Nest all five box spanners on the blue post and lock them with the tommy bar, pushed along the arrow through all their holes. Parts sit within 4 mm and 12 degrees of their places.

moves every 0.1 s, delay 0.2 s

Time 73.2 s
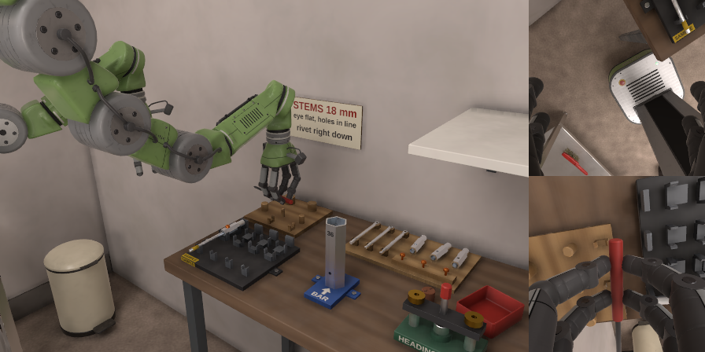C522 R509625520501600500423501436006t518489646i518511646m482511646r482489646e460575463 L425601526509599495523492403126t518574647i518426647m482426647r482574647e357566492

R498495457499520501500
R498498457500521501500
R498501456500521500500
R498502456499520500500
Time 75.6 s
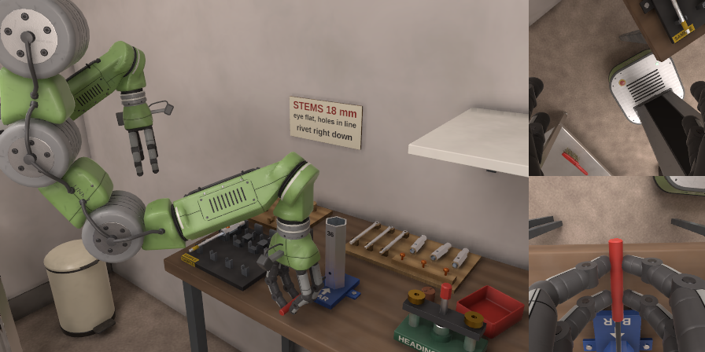C522 R513641434500600500424500565006t518489646i518511646m482511646r482489646e438592422 L425601526509599495523493403126t518574647i518426647m482426647r482574647e358566492

R501499502
R503499505
R505498506
R504498505
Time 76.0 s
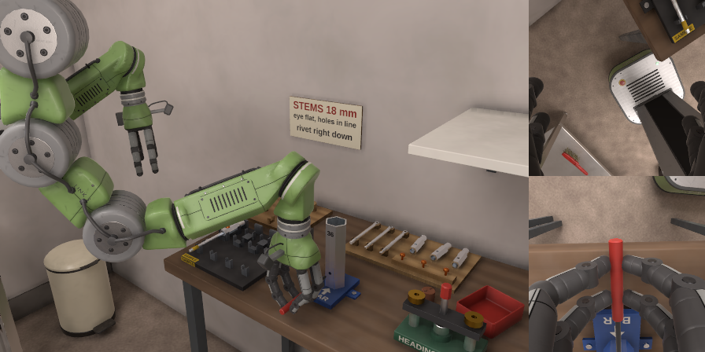C522 R513641435499600500424500565006t518489646i518511646m482511646r482489646e438592422 L425601526509599495523493403126t518574647i518426647m482426647r482574647e358566492

R504499505
R504499505
R504499505
R503499505
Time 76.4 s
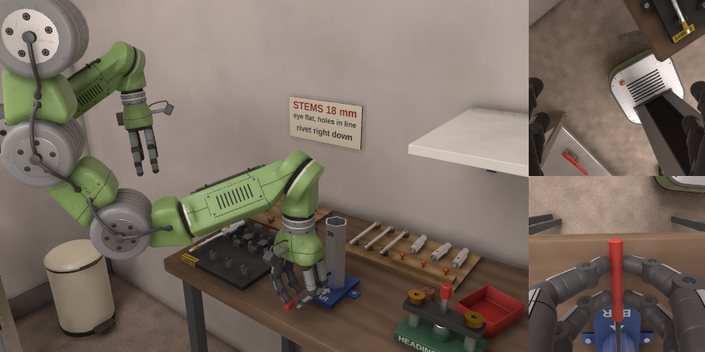C522 R515641437499600500424500565006t518489646i518511646m482511646r482489646e441591423 L425601526509599495523493403126t518574647i518426647m482426647r482574647e358566492

hold
hold
hold
R504499505m500479489r500521490
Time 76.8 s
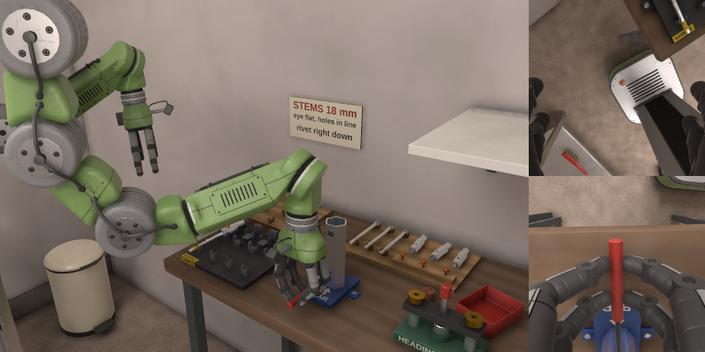C522 R517641439499600500424500565006t518489646i518511646m482511646r482489646e442591424 L425601526509599495523493403126t518574647i518426647m482426647r482574647e358566492

R508499510
R512498514
R512499515
R513499515
R511499514
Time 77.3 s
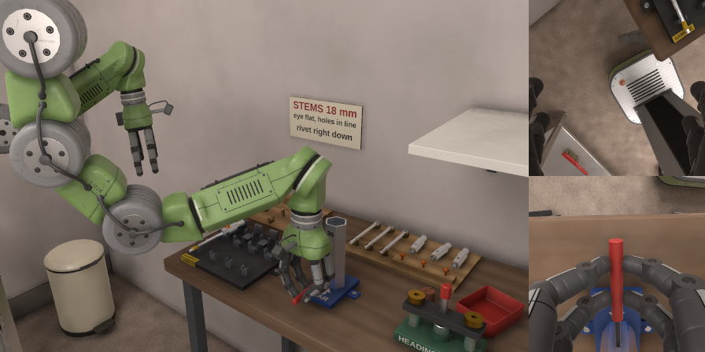C522 R520641442499600500424500565006t518489646i518511646m482511646r482489646e446590425 L425601526509599495523493403126t518574647i518426647m482426647r482574647e358566492

R509498511
R505498507
R502499504
R500499501
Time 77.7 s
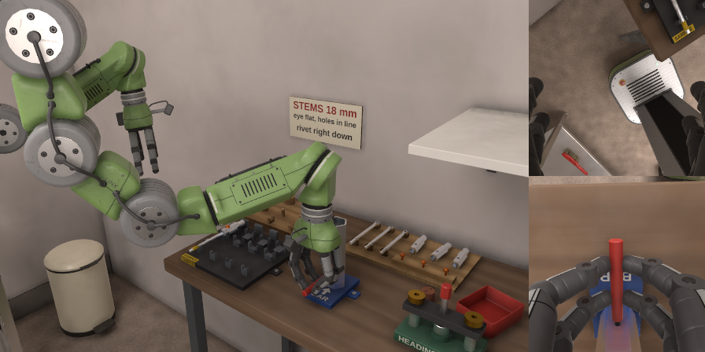C522 R525641448499600500424500565006t518489646i518511646m482511646r482489646e451588428 L425601526509599495523493403126t518574647i518426647m482426647r482574647e358566492

hold
hold
Rt500496500i500501499m500501499r500500499
Rt500495498i500504499m500504499r500496499
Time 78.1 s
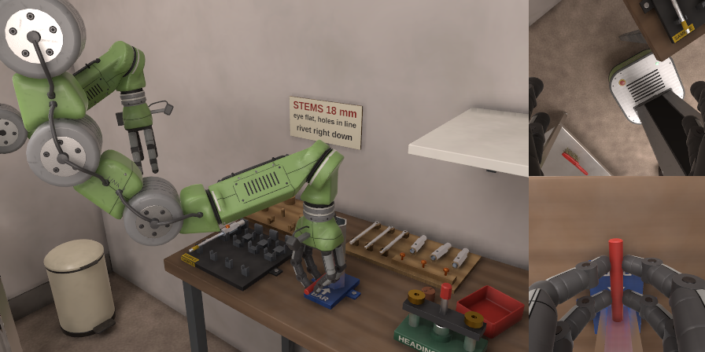C522 R525641449499600500424500565006t518489646i518511646m482511646r482489646e452588428 L425601526509599495523493403126t518574647i518426647m482426647r482574647e358566492

Rt500495498
Rt500495498i500504499m500504499r500496499
Rt500490501i500505500m500505500r500496500
Rt500487502i500506501m500506501r500494501
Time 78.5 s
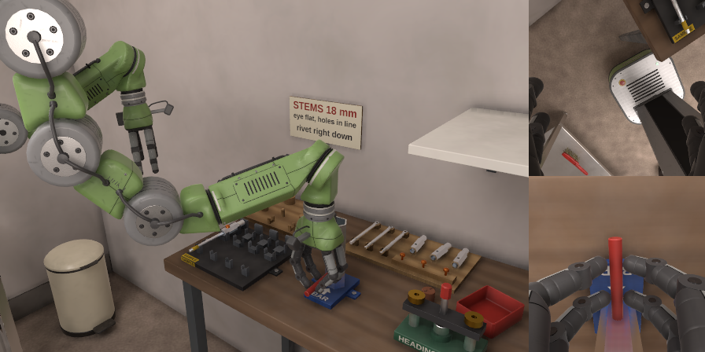C522 R526641449499600500424500565014t518484644i518514645m482514645r482486645e452588428 L425601526509599495523493403126t518574647i518426647m482426647r482574647e358566492

Rt500489502i500507501m500507501r500494501
Ri500507501m500507501r500494501
Ri500507501m500507501r500494501
Ri500507501m500507501r500494501
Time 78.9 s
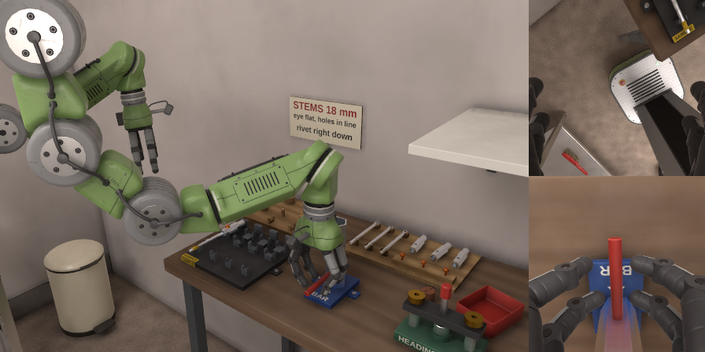C522 R525641449499600500424500565034t518471646i518521646m482521646r482479646e452588428 L425601526509599495523493403126t518574647i518426647m482426647r482574647e358566492

Ri500507500m500507500r500494500
Ri500505500m500505500r500495499
R499498500r500496499
R498493499r500497500
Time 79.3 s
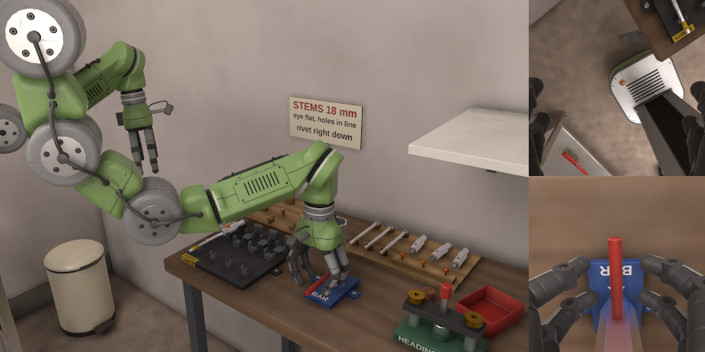C522 R525641449499600500424500565044t518469646i518529646m482529646r482472647e452588428 L425601526509599495523493403126t518574647i518426647m482426647r482574647e358566492

R496485496
R492474492
R489465489
R486458485
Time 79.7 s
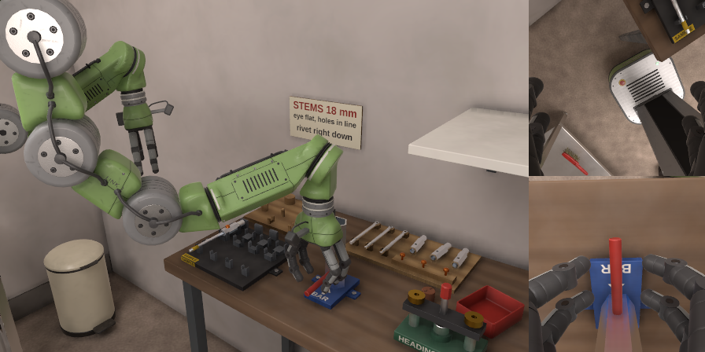C522 R525637448500600500424500565045t518469646i518531646m482531646r482469647e452588428 L425601526509599495523493403126t518574647i518426647m482426647r482574647e358566492

R485457483
R485463483
R487471485
R489481489
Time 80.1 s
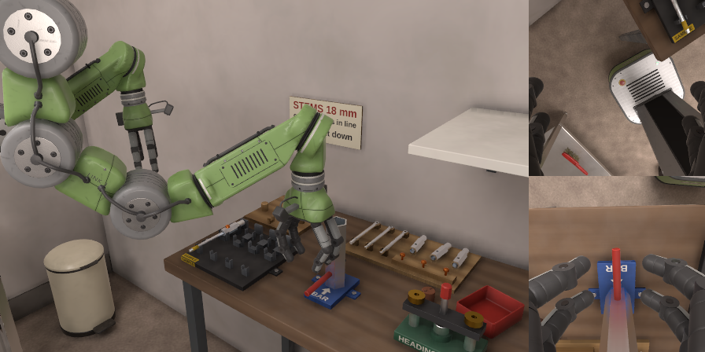C522 R519621442500600500424500565045t518469646i518531646m482531646r482469647e449584426 L425601526509599495523493403126t518574647i518426647m482426647r482574647e358566492

R492488492
R496494496
hold
Re496491499
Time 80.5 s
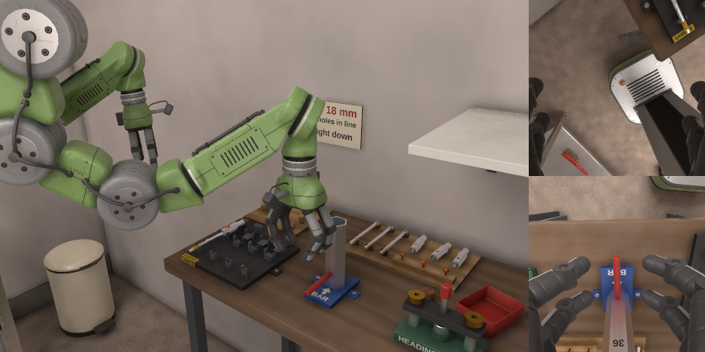C522 R516614438500600500424500565045t518469646i518531646m482531646r482469647e445578424 L425601526509599495523493403126t518574647i518426647m482426647r482574647e358566492

hold
hold
R498499499
hold
hold
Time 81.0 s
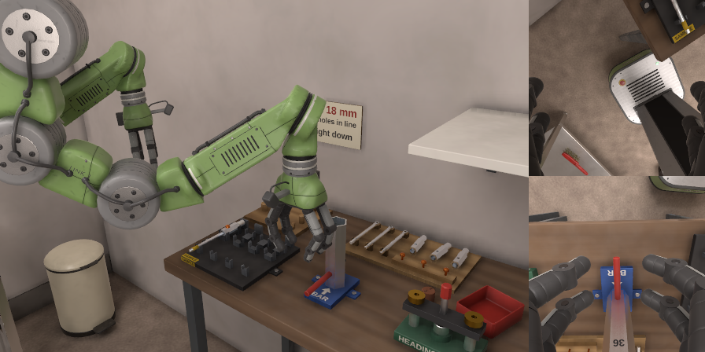C522 R516614438499600500424500565045t518469646i518531646m482531646r482469647e445578424 L425601526509599495523493403126t518574647i518426647m482426647r482574647e358566492

hold
hold
hold
hold
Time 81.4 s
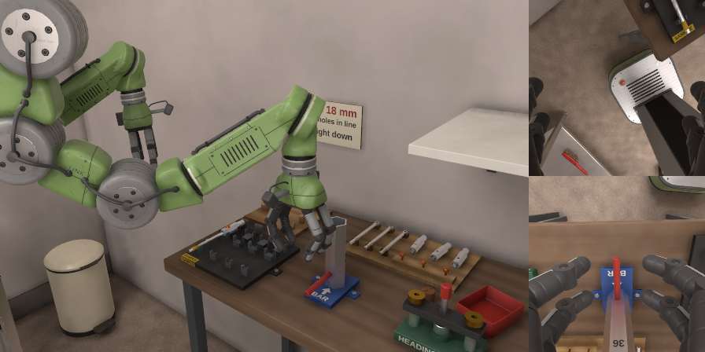C522 R516614438499600500424500565045t518469646i518531646m482531646r482469647e445578424 L425601526509599495523493403126t518574647i518426647m482426647r482574647e358566492

hold
hold
hold
hold
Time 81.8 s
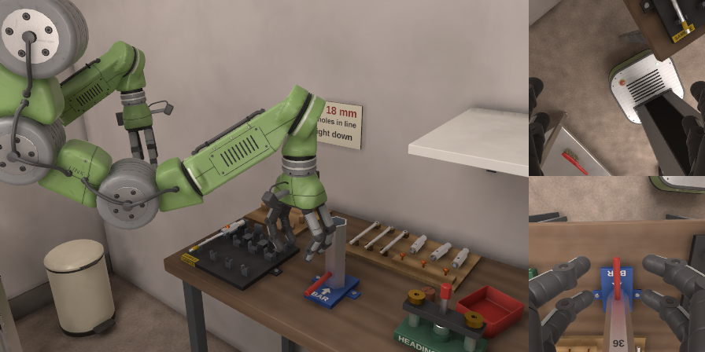C522 R516614438499600500424500565045t518469646i518531646m482531646r482469647e445578424 L425601526509599495523493403126t518574647i518426647m482426647r482574647e358566492

done
